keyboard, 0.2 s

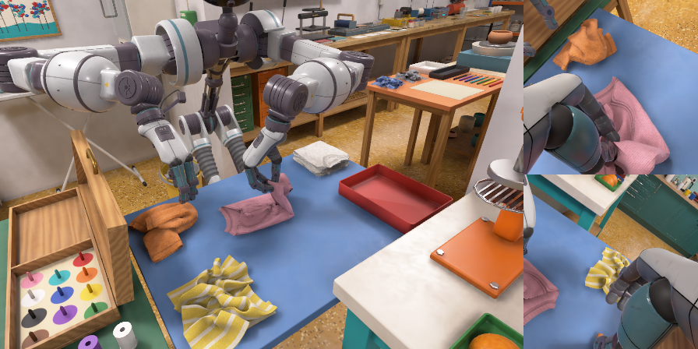R -215 428 665, -1 100 1, 56 1 -83, 50, tips 21 23 153, 29 93 155, 6 94 154. L 7 483 767, 32 94 12, 90 -34 27, 0, tips 16 -52 150, 28 -66 154, 5 -71 154. Base. Camera 585, -2 51 86, 100 5 0

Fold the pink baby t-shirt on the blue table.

R> x1 L> a9 s2 l2 thumb -1 -1 1 index 1 1 -1
